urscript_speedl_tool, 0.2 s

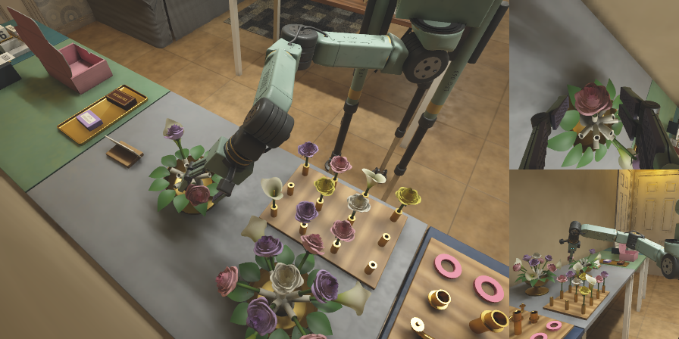R -137 561 382, -61 79 -2, -79 -60 15, 72. Base. Camera 737, -2 79 61, 100 3 0

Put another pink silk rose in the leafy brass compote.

speedl(in_tool([0.004, -0.039, -0.208, 0.06, 0.12, 0.18]), a=5)
rq_move(103)
set_base([0.000, 0.000, 0.00])
